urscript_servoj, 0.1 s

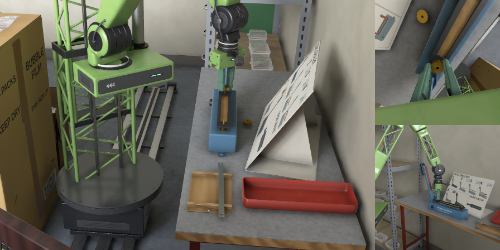R joints -14 26 130 0 24 -169, 619 141 93, 0 0 -100, 5 -100 0, 25. Torso joints 560. Base. Camera 1802 -841 757, -72 51 -46, 57 82 2
servoj([-0.2478, 0.4618, 2.2652, -0.0055, 0.4173, -2.9413])
rq_move(194)
set_torso([0.560])
set_base([0.000, 0.000, 0.0000])

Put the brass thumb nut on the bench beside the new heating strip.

servoj([-0.2477, 0.4402, 2.2547, -0.0049, 0.4486, -2.9413])
rq_move(218)
